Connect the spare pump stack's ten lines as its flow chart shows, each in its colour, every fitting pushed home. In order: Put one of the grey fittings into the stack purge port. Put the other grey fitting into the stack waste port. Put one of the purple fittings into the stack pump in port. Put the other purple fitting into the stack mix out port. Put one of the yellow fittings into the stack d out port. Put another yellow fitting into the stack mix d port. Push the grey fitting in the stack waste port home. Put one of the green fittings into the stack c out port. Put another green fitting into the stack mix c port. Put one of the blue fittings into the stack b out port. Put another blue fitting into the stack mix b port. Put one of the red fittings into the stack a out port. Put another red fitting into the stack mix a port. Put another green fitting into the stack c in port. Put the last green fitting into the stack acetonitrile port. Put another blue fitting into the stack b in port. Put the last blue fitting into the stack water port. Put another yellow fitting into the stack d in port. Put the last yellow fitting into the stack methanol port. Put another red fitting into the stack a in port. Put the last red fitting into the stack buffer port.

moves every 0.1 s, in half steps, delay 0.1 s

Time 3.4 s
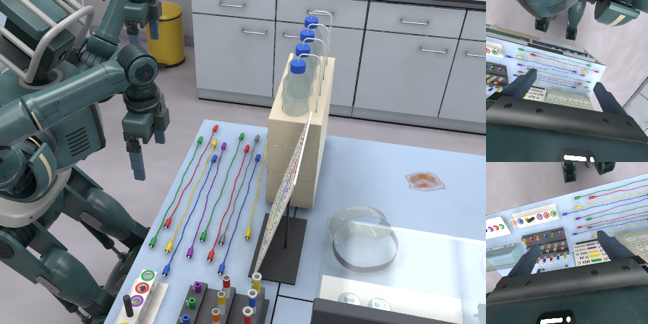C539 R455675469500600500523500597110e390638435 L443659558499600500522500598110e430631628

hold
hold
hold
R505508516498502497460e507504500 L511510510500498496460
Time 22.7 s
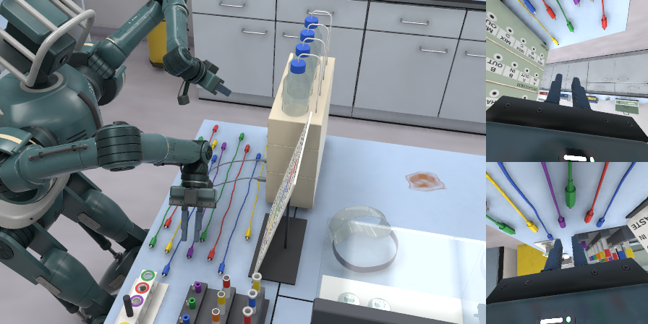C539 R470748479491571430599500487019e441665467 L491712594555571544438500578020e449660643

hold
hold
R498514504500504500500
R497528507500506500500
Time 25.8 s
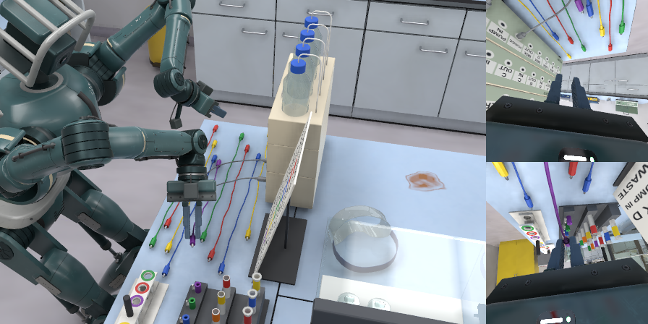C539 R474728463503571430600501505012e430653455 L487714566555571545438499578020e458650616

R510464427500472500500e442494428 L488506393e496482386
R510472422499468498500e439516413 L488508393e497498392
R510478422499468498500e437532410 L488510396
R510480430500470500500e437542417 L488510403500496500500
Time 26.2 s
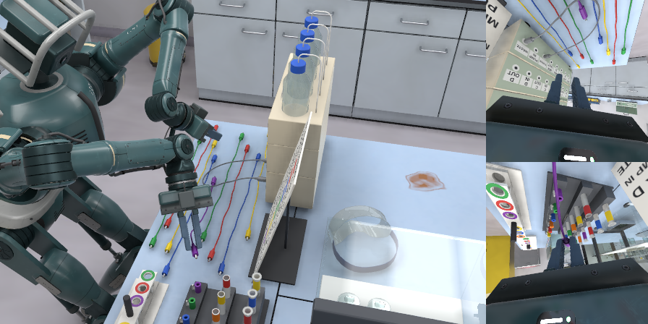C539 R476720447519571432596500528012e417651439 L484715542555571545437499578020e458647590

R509486447500476500500e452540440 L488514427500490500500e485514417
R509490466497482499500e466526462 L491518446497484499500e478508429
R507494488497490499500 L494522473499474498500e486512445
R504496502500494500500 L495528492500468500500
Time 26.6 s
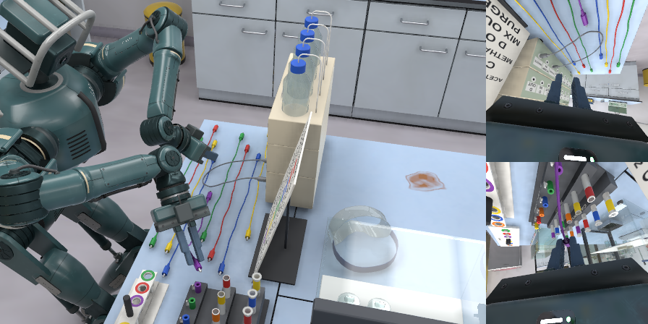C539 R478718436530571436590500543012e406659425 L482719527550571550430500571020e455650571

L496530500500464500500
R501500502 L495530503500464500500
L495530503499464498500
L495532503499462498500
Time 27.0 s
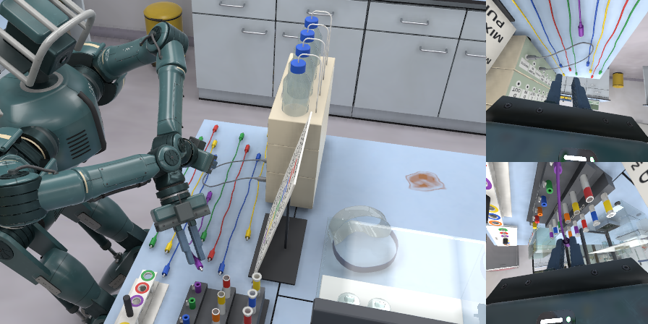C539 R478717437532571437589500545012e405659425 L480725526535571562413500549020e456656563

L493534504500462500500
L494536506500466500500
L495544508500474500500
L497552509500480500500
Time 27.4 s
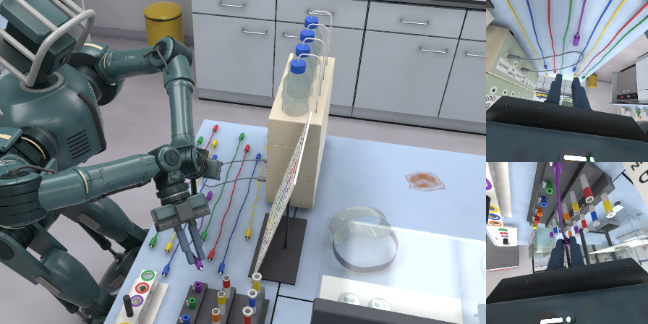C539 R478717437532571437589500545012e405659425 L479733527517571569403500524020e458664559

L500556512498488501500
L501558513
L503550512
L502536506500500500500
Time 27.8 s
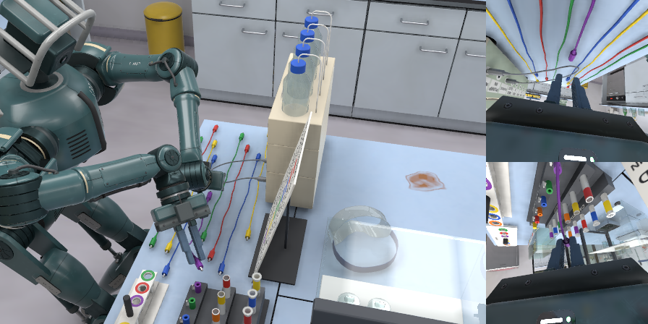C539 R478717437532571437589500545012e405659425 L479745530511571570401500516020e461672558

L500518504
hold
hold
hold
L497514495
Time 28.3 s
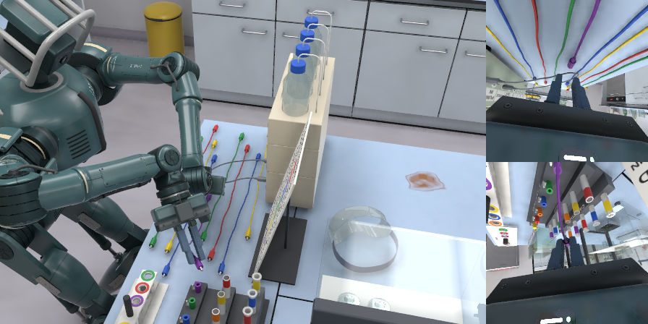C539 R478717437532571437589500545012e405659425 L479749531511571570401500516020e462675558

L495528492
L496534493
L498530497
L497526499502502499500
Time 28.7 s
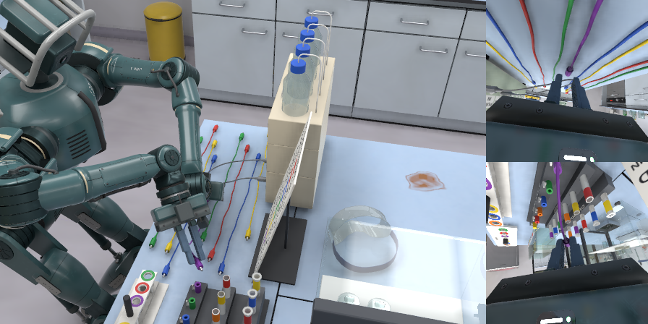C539 R478717437531571437589500545012e405659425 L479754530511571570401500516020e462678557

L500520500
L500512500499500498500
hold
hold
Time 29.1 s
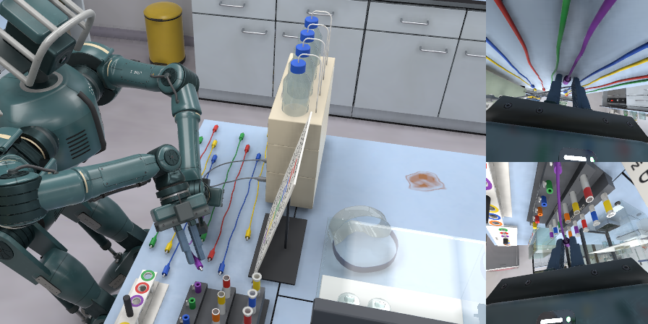C539 R478717437532571437589500545012e405659425 L478757530512570570401500517020e462681555

L500504500498500501496
L501504502498500501480
L503504501
hold
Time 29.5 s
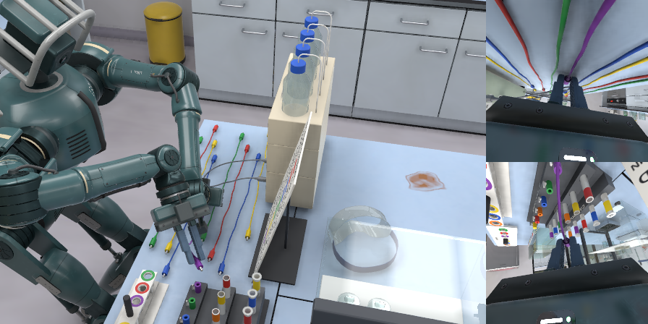C539 R478717437532571437589500545012e405659425 L478757530512570570401500517013e462681556

hold
hold
hold
R501498502503496498500 L498496494
R499498503505490497500 L499486487
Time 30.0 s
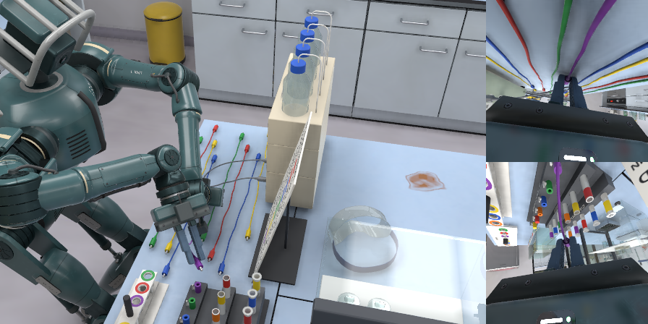C539 R478717437532571437589500545012e405659425 L478757529512571570401500517011e462681556

R496496505507482493500e468522473 L498470482
R495494508511478491500e457536463 L496458483
R493492512512476490500e450534463 L498452489499504498500
R491492520512474490500 L501448497498508497500
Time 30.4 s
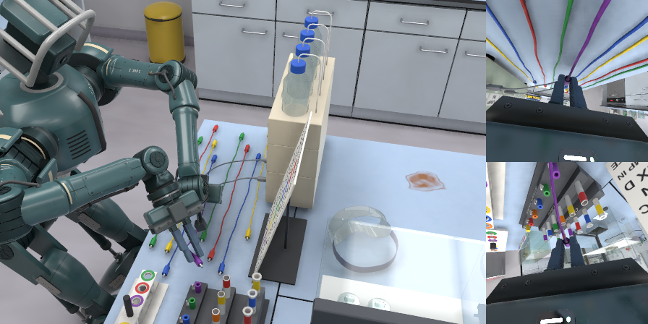C539 R477716438544573448582491557012e399664419 L478750526512571569402500517011e461678554

R492494529511478491500 L502454511496516498500
R495496537510480494500 L503460519493522497500
R499498543508482495500 L505466526491528494500
R500500545508486495500 L506470527491532494500
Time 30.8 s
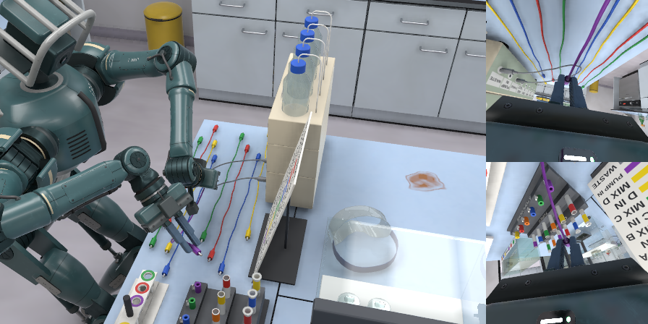C539 R476715445556573462570481569012e391668415 L478741529524573564405504531011e460668560

R500500548507486493500 L504470528490534495500
R500500548506486494500 L504470528490534495500
R500500548507486496500 L504472528490532492500
R501502549508486495500 L504472528490532492500
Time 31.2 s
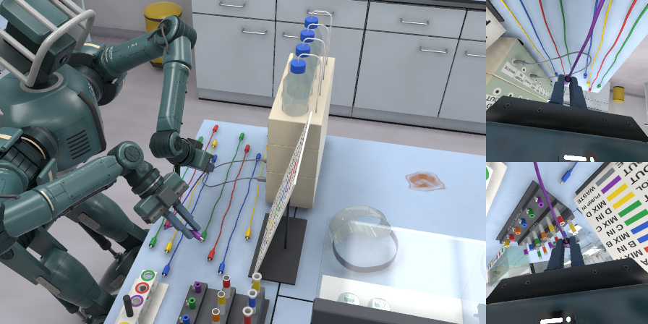C539 R476715456563572472562475575012e392668415 L479734535543576549417512554012e461657572

R501502554507488496500e515488509 L507474529491534494500
R506504561507488496500e526482514 L510478534490534495500
R510508572507486496500e538480523 L517484541490532495500
R515512583506486494500e556482531 L524490544491532494500
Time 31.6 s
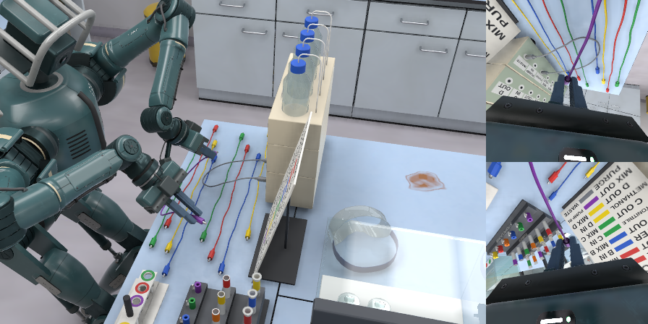C539 R477716469568571483553468578012e395666417 L481729542557577530434522572012e459649588

R521516591506488494500 L529496548491532494500
R523520599507490496500 L534500552490532492500
R524520604505490497500 L536502556488534493500
R524518601505490497500e577490567 L533502555490534495500e481542633
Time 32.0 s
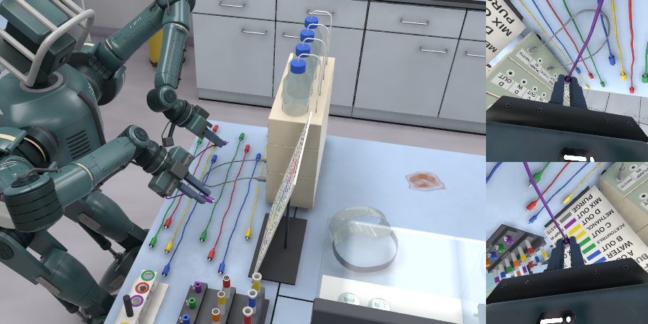C539 R482719490572569492545463581012e411663426 L488728553566575508455530584012e458648610

R524520601507490496500e570496569 L532500553491532494500e477570641
R524520601506488494500e567504571 L532500553490532492500e463592643
R524520604504488495500 L533500555490532492500e447604639
R523518599505490497500 L533500555490530492500e432606620
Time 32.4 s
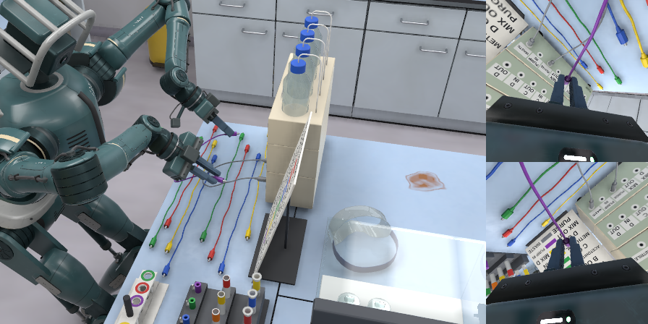C539 R487724512574567500537459583012e427662441 L496728565569571485480539590012e452663641

R528520591507490496500 L536504548491530494500e429598593
R533522581507488496500 L538510537492530495500e440578562
R541526564505488497500 L542516518494528494500
R550530544504490495500 L547520499493524493500
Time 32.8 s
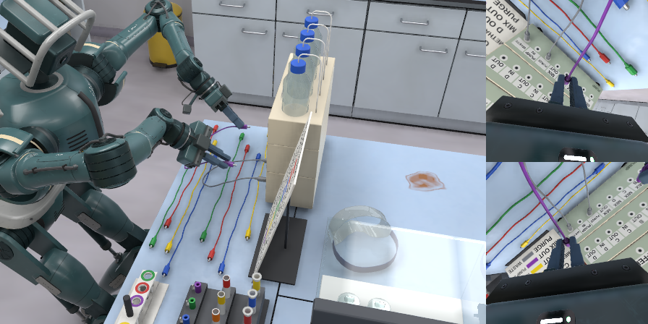C539 R494729532576565509529454584012e438666456 L504729574566566464502546589012e438683662

R554532525506490494500 L546526482494520494500
R554528513505490497500 L543528475495518496500
R544522502503492498500 L534522476496514498500
R532516501503496498500 L526516481497510499500
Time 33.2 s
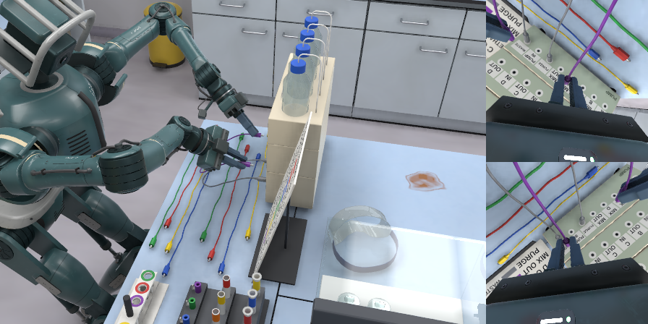C539 R505735537577562516522451584012e443673461 L514735570562562452517549585012e440685661

R514508500 L512508490
hold
R500500500
hold
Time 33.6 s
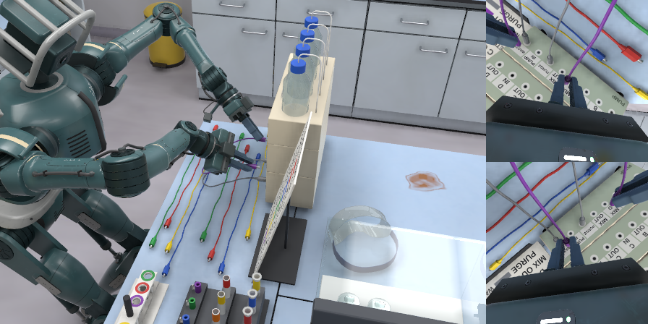C539 R508737537577561518521450584012e444676461 L516737569561561449520550584012e444685658

R503502501 L501502497
R507510507499498498500 L504510488
R513518513 L508520476
R521526518 L514524470
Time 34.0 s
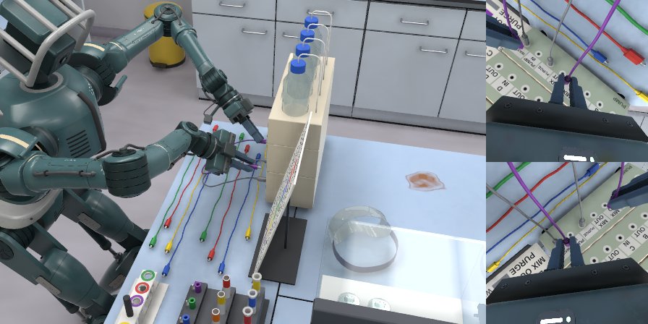C539 R509738538577561518520450584012e444677462 L517738567561561449520550584012e445685658

R522526519 L515524471
R519520514 L513516480
R514512507 L512506490
R513504501 L516500495501502497500
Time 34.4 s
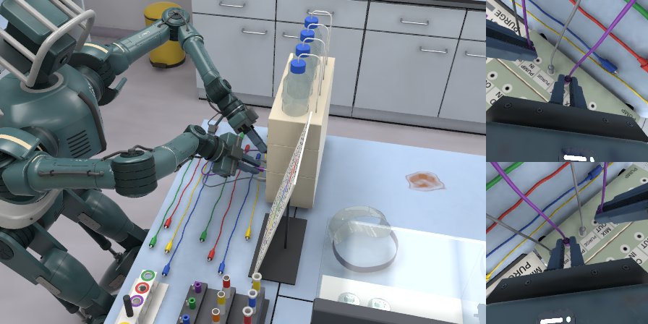C539 R514743542577561518520450584012e446681466 L520742561561561449520550584012e451686652

R513500499 L518500495
R514500496 L521500496500500500500
R517500494 L521498496e512488485
R522500493 L519498497
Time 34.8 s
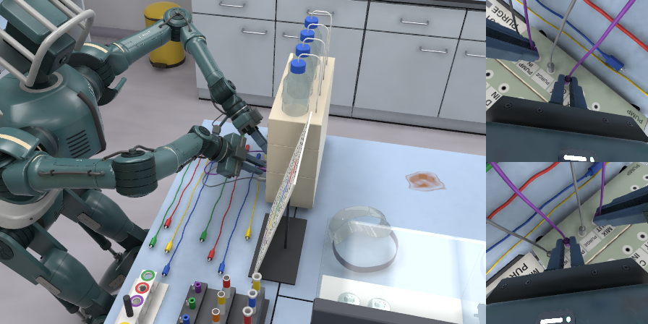C539 R516743542577561518519450584012e447682467 L523742560560561449520550584012e453686650

R525498494
hold
hold
hold
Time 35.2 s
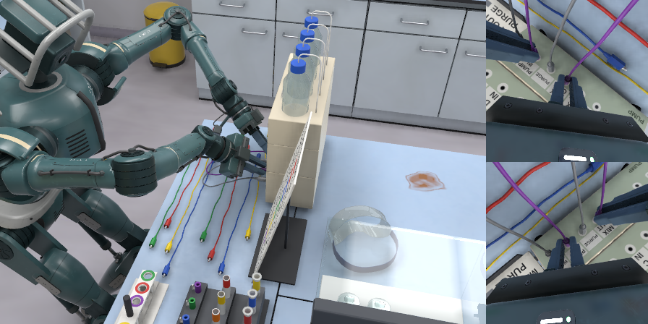C539 R518743541576562519520450584012e447682467 L523742560560562449520550584012e454684649

R522498493 L519498497
R529498493 L526498495
R531498492 L533498496
R535498492 L536498493
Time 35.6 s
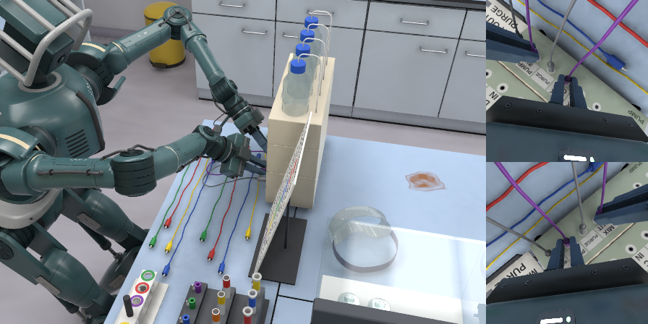C539 R518743541576563519520450585012e447682468 L523742560559563449520550584012e454684649

R537498491 L537498495
hold
hold
R522498493 L521498496
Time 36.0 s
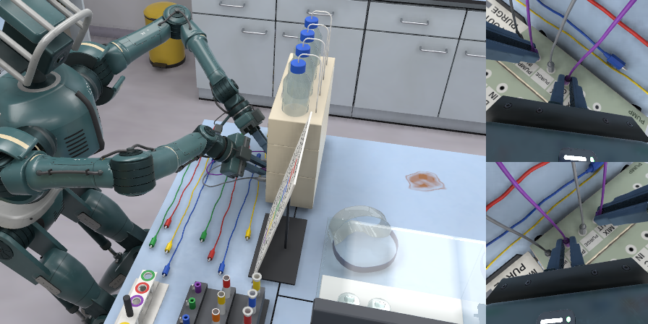C539 R518744541575563519520450585012e447682468 L523742560558563449520550584012e454683648

R509498496498504494510 L507498500498498494510
R506498498498504494507 L503498501498498494508
R498502504 L502500499
R494500502 L496500500
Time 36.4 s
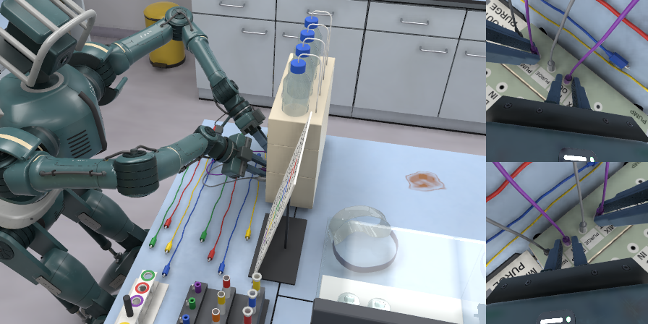C539 R519743541577561518520450585019e447682467 L524742560560562449520550584020e454684649

R494498499 L495496503
R489490498 L491492508
R478482495 L484484512
R464472492501502502500 L474474522500498500500
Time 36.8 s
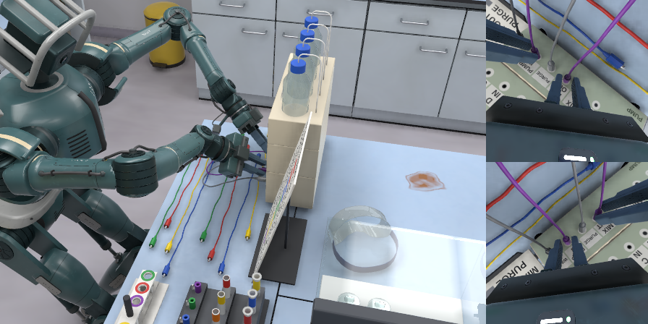C539 R517742541577561518520450585019e447682467 L522741561561561449520550584020e453685651

R455464489502506503500e486464483 L465466530503496501500
R445460488504512507500e485460484 L454458536506490501500
R442460487506518510500e486462490 L448458541509484503500
R445462485509526513500 L449460542514478503500
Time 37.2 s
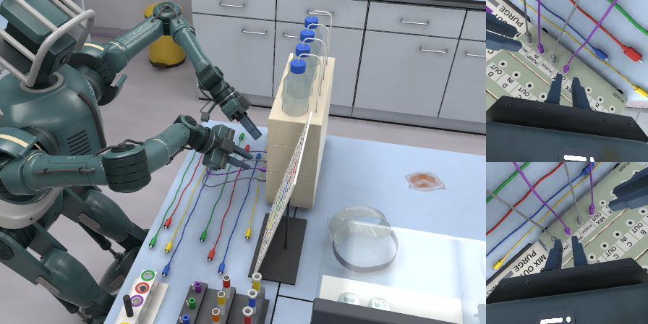C539 R506734538576563514527449582019e444675463 L513733568563563454515548587020e445684658

R452466481510530515500 L453462542514474503500
R463474472511532517500 L463468535515474505500
R476482463511532517500 L472474530517474504500
R489490453511534517500 L478478526517474504500e510468486
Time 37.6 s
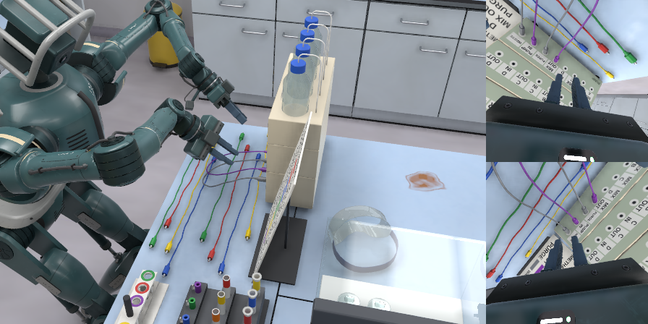C539 R496727533570571503550447569019e441669461 L504726577568569474497538593020e439682662

R497494447511534517500 L484482522515474505500
R500496445511532517500 L485482521514474503500
R502496444511532517500 L485482521516474502500
R502496444512532519500 L484482522517474504500
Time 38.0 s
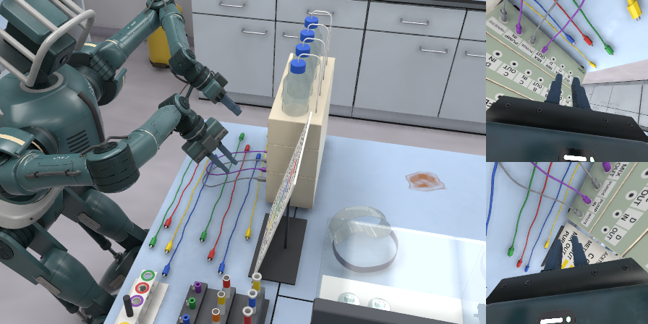C539 R496726521560580493572451548019e439668456 L500721582569572496478527594020e441676658

R502496444511532517500 L485482521515476505500
R500496445511532517500 L485482521514476503500
R500494445511532517500 L482482524514474503500
R501496447511532517500 L482482521515474505500
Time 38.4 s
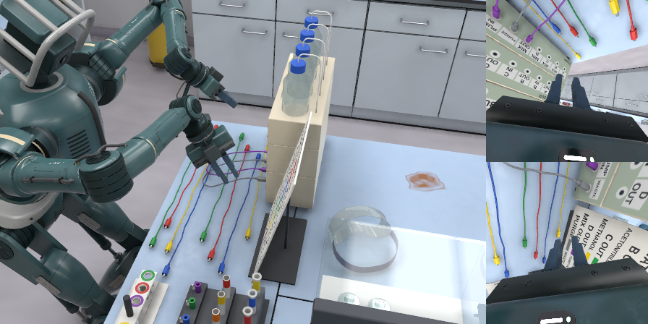C539 R496725509546588487588458524019e437669450 L496717587566573517460515590020e445669652

R504502450511532517500 L482482521515476505500
R508516457510530515500 L482482521514478503500e507470474
R511530465509526513500 L486484519513480501500
R517550475508524512500 L490488514511484502500
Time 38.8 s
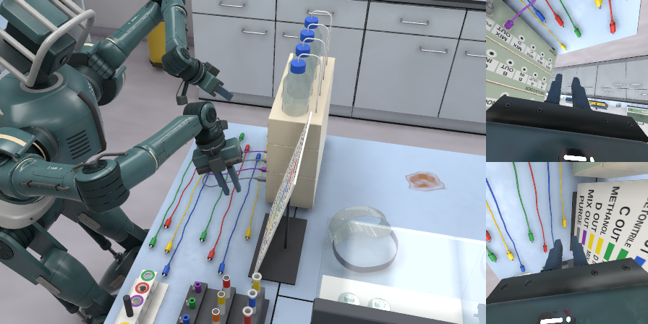C539 R497727499531594485595468500019e435671446 L492713592560572536444505583020e448663646

R524566482506522510500 L492492510508488502500
R525572491506518510500 L494496506503492501500
R525568494505516508500
R519554497503512505500 L500500500500500500500
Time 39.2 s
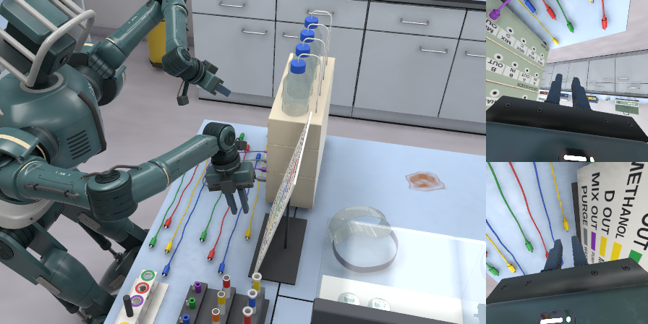C539 R502741495521597486596477483019e438679448 L490712594556571544438500578020e449660643

R512540497502508503500
R506520498
L500500500
hold
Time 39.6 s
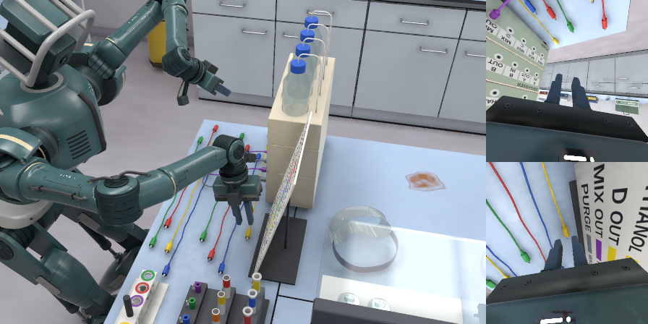C539 R504748494518597486595479478019e441684450 L491712594556570544438500578020e449660643

hold
R502510499e501500502
R503522498501502502500e502504503
R503530498
R503532498
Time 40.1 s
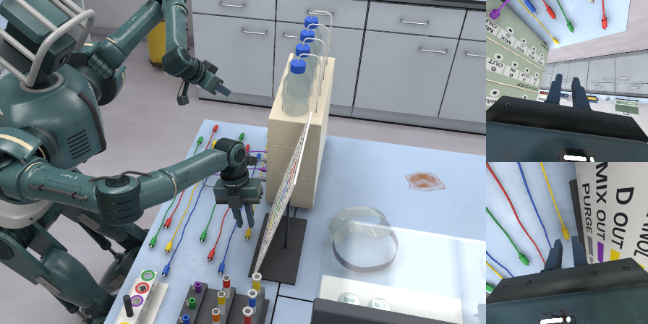C539 R505751494517598487595480477019e441685450 L491712594556570544438500578020e449660643

R503528498
R503522498
R503518498
R502514499
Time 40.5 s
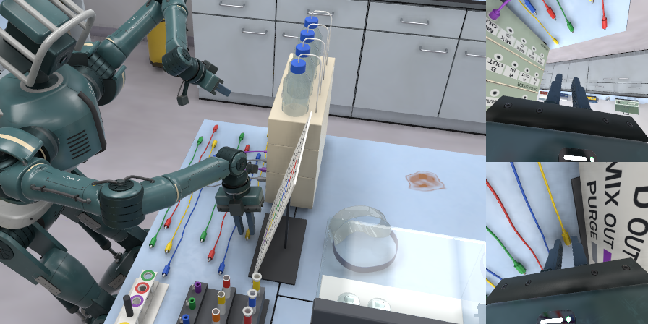C539 R505757494517598487595480477019e442688451 L491712594556570544438500578020e449660643

R500508500
R500502500
hold
R500500500501500502497
hold
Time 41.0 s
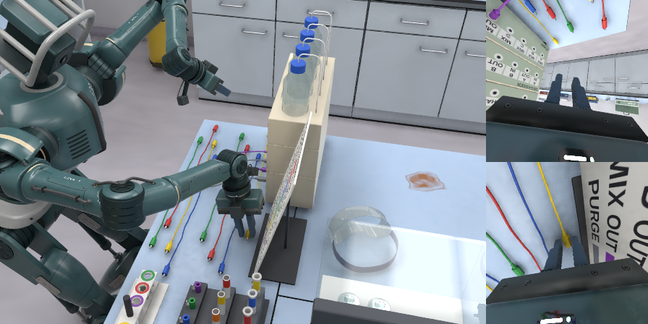C539 R505758494517598487595480477019e442689451 L491712594556571544438500578020e449660643

R500500500500500500481
hold
hold
hold
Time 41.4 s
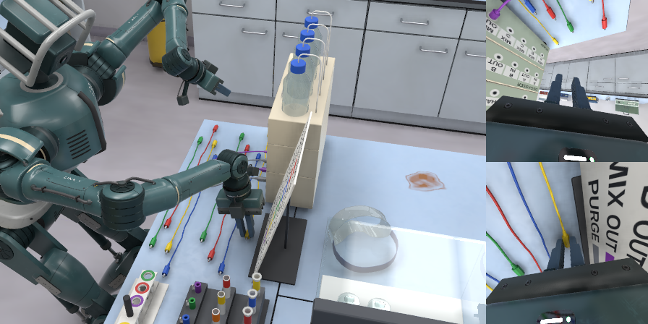C539 R505758494517598487595481477012e442689451 L491712594556570544438500578020e449660643

hold
hold
R498500494
R495498482
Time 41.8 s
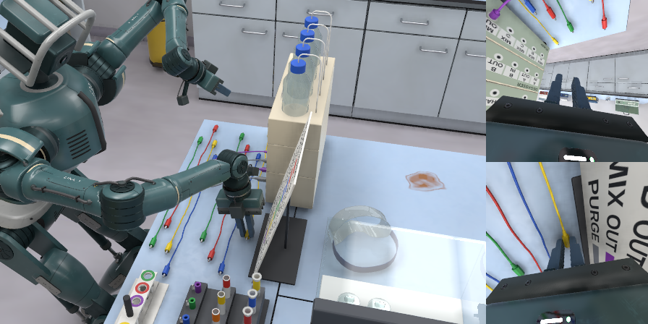C539 R505758493517598487595481477012e442689451 L491712594556570544438500578020e449660643

R492496469
R491496460
R490498459
R490500459
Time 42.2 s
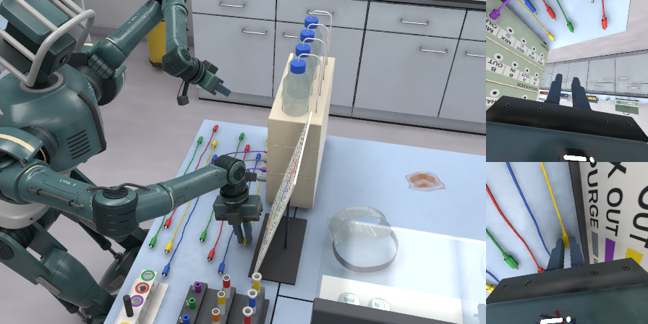C539 R504758486517598487595481477012e439688446 L491712594556570544438500578020e449660643

R492502462
R493502467
R495502477
R498500489
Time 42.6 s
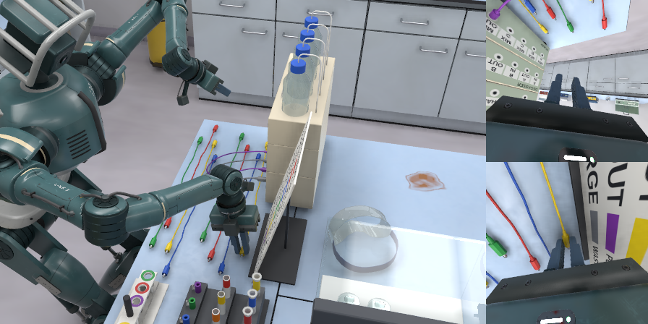C539 R502758479517598487595481477012e435688440 L491712594556570544438500578020e449660643

R501500497500500500510
R500500500500500500507
hold
hold
